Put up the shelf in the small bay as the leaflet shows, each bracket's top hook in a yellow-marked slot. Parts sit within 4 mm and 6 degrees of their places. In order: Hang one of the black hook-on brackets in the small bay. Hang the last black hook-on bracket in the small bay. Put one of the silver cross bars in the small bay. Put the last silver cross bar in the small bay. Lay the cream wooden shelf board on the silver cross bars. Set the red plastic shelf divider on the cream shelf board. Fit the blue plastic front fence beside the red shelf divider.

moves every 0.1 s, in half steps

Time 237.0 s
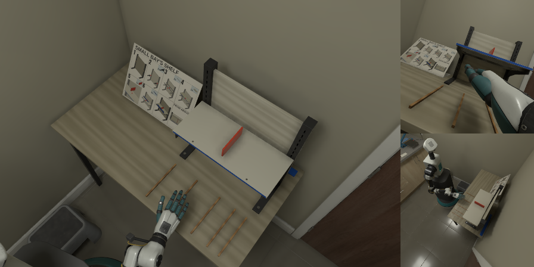C559 R474831360506569572548434558013t558595581i520620617m503626621r483631612l460613594e426836242

Rt471457503i497429508m503418457r507409462l517425478
Rt471462496i500460498m503462457r506447445l514444462
Rt479474495i501487497l509479465
Rt490490496i500496499m500498493
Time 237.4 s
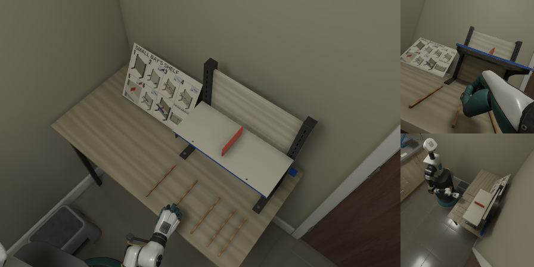C559 R474831360506569572548434558000t528548585i517551625m506544580r490540570l477539567e426836242

Rt495497497i500498499m500499494l501499494
Rt499499498i500498499r500500499l500500495 B500498501
Rt499499499m500500498 B500492504
Rt498499498i500499500 B499483508
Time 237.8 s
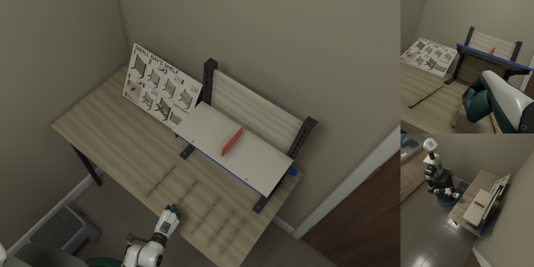C559 R474831360506569572547434559000t523545582i517548624m506543574r490540566l477538560e428835242

B499473513
B498465517
B498459520
B498454523
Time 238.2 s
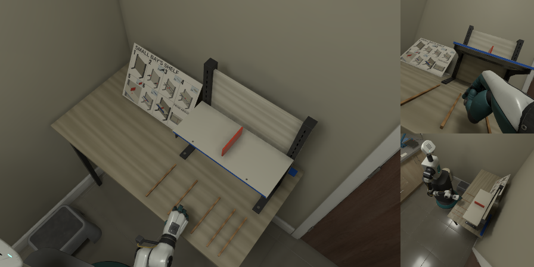C559 R483831359503569572545434561000t521544581i517548625m506543574r490540566l477538559e442835238

B499451524
B499448525
B499449525
B498452524
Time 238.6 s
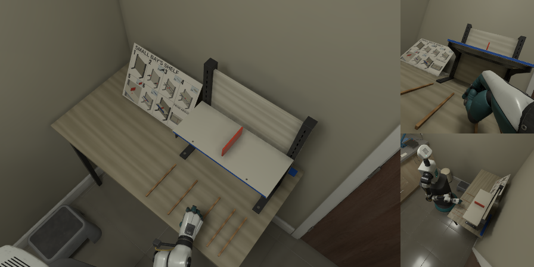C559 R495831358498569573541434563000t521544581i517548625m506543574r490540566l477538559e464835235

B498454522
R496496500 B498460519
B499466517
B499474513
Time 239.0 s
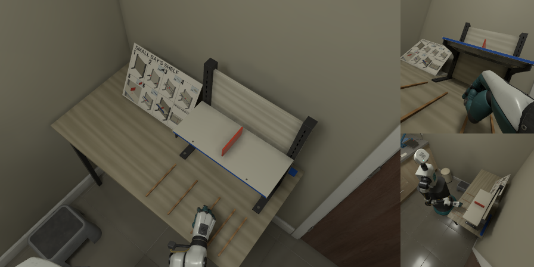C559 R507831358493569572536434566000t521544581i517548625m506543574r490540566l477538559e481836234

B499483508
B500492504
B499495503
B498492504
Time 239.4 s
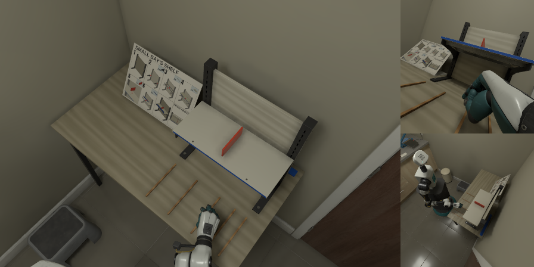C559 R509831359492569572535434567000t521544581i517548625m506543574r490540566l477538559e486836233

B496484508
B494475512
B492468516
B491462518
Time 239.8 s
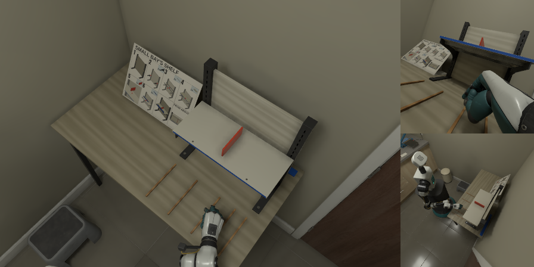C559 R515831357489569572533434568000t521544581i517548625m506543574r490540566l477538559e496835231

B490458520
B489456522
B489454523
B490454523
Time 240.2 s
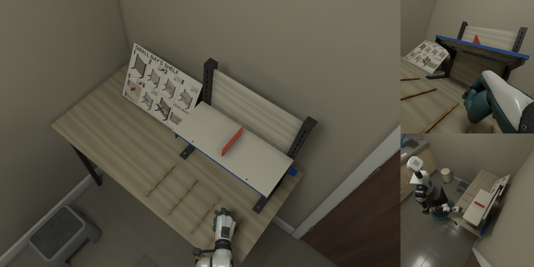C559 R525831355485569571528434570000t521544581i517548625m506543574r490540566l477538559e514835228

B490454522
B490457521
B490461519
B492466517
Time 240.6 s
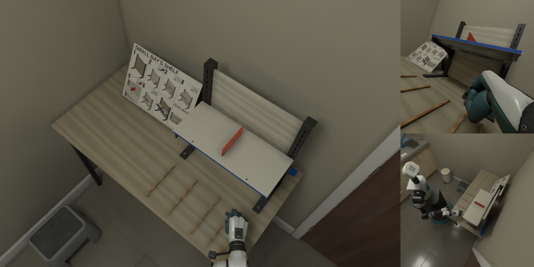C559 R536831353480569570524434571000t521544581i517548625m506543574r490540566l477538559e533836226

B493472514
B495479511
B497487507
B498494503
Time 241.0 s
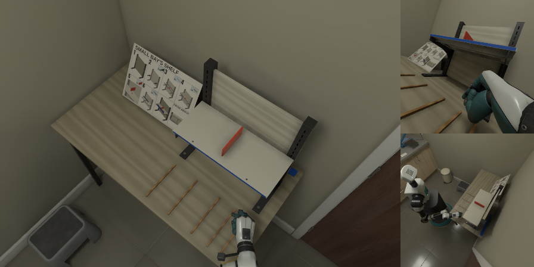C559 R542831352478569569522434572000t521544581i517548625m506543574r490540566l477538559e542836225

B499495502
B498490505
B497482509
B495474513
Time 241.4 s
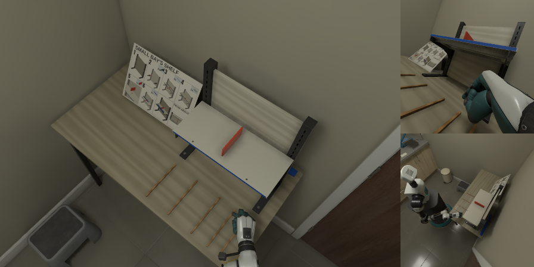C559 R542831353477569569521434573000t521544581i517548625m506543574r490540566l477538559e547835225

B494467516
B493461519
B492456521
B492454522
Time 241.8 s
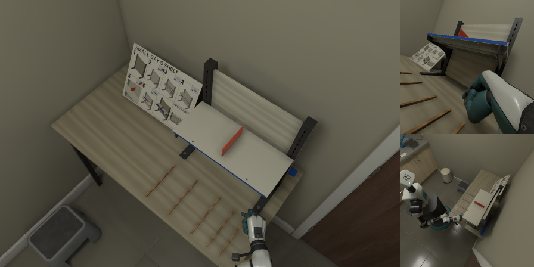C559 R553831353473569567517434574000t521544581i517548625m506543574r490540566l477538559e563835226

B492452523
B492452524
B492454523
B492456522
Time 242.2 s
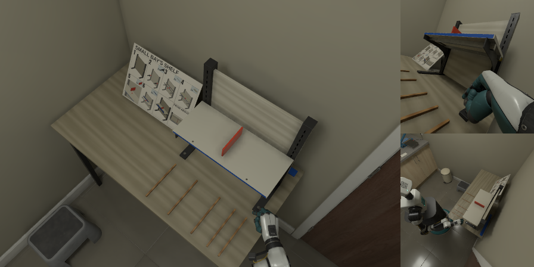C559 R565831355469569565511434575000t521544581i517548625m506543574r490540566l477538559e583836229

B493460519
B493466517
B495472514
B496480510
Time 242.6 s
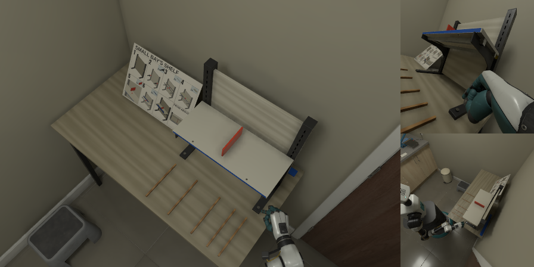C559 R573831356466569564508434575000t521544581i517548625m506543574r490540566l477538559e598836231

B498488506
B499495503
B498495502
B496490505
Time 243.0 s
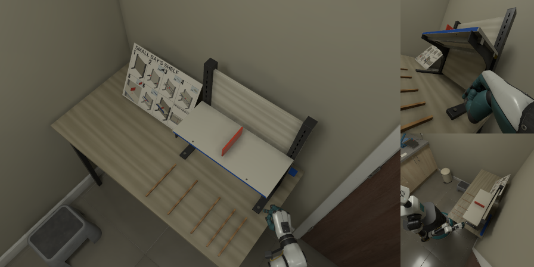C559 R574831357465569563506434575000t521544581i517548625m506543574r490540566l477538559e601836232

B493483509
B490476512
B488469515
B486465517
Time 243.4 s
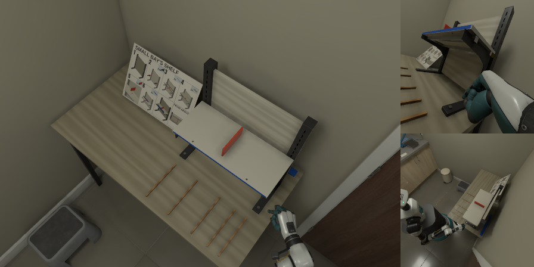C559 R581831356463569562504434575000t521544581i517548625m506543574r490540566l477538559e612835232

B485461520
B484459521
B483457522
B482456522
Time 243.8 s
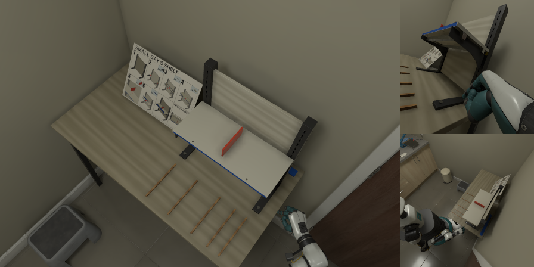C559 R591831355459569560499434575000t521544581i517548625m506543574r490540566l477538559e629835234

B483457522
B484460520
B485463519
B487467517
